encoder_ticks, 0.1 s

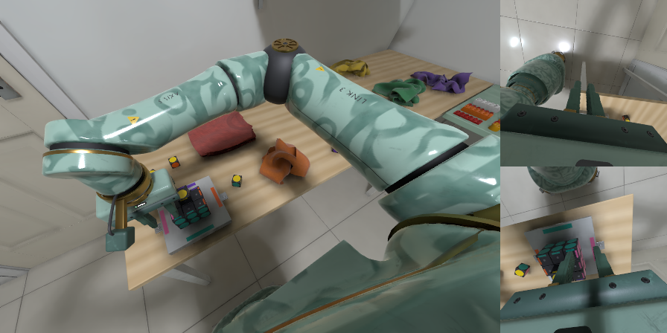R joints 110 3 -95 102 -118 102 -113, 417 60 92, 0 0 -100, 0 100 0, 36. L joints 91 75 -52 136 158 -140 21, 373 312 182, -1 0 -100, 100 -8 -1, 12. Torso joints 187. Base. Head -30 52. Camera 203 -37 451, 53 -31 -79, -50 -87 0
3303,2082,970,3207,701,3210,759,36,3078,2900,1451,3595,3848,457,2291,12,187,0,0,2048,1708,2641

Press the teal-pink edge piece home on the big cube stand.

3293,2084,962,3208,691,3199,764,36,3077,2900,1451,3594,3847,458,2290,12,187,0,0,2048,1708,2641
